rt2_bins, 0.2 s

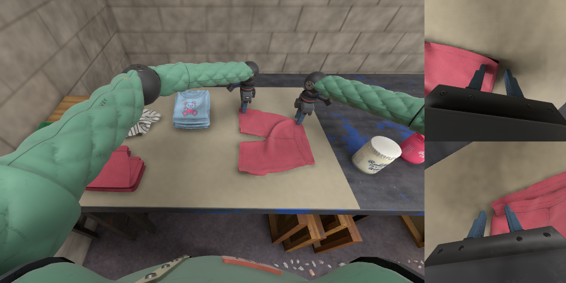R 807 -439 846, -6 1 -100, -98 18 6, 41. L 894 -171 845, -6 0 -100, 100 -3 -6, 41. Base. Head 0 52. Camera 142 -6 1522, 61 0 -79, 0 -100 0

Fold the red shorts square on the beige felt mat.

0 127 128 123 128 128 128 160 129 127 122 128 128 127 160 128 128 128 128 128
